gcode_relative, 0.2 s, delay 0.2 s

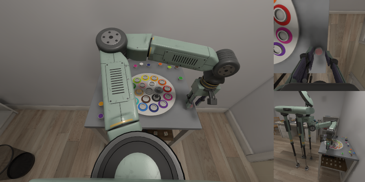R 525 -274 844, 1 0 -100, -1 -100 0, 36. Base. Head 1 53. Camera 230 1 1325, 60 1 -80, 2 -100 0

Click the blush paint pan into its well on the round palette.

G91 G1 X0.2 Y-0.1 Z-4.2 A0.0 B0.0 C0.0 S0.0
